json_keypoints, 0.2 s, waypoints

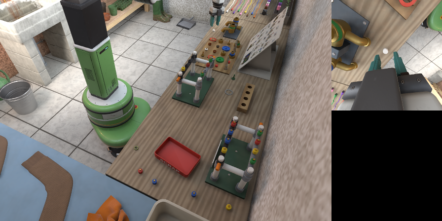R 541 625 62, 0 -1 -100, -71 -70 1, 39. Base. Camera 895 -963 837, -29 61 -74, 90 43 1
{"arm": {"points": [540.3, 626.9, 181.7, 561.6, 646.1, 61.6, 520.0, 604.8, 61.9]}, "base": [0.0, 0.0, 0.000]}

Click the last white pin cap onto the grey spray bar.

{"arm": {"points": [541.2, 627.4, 174.3, 562.7, 647.5, 54.3, 521.0, 606.3, 54.3]}, "base": [0.0, -0.4, 0.000]}
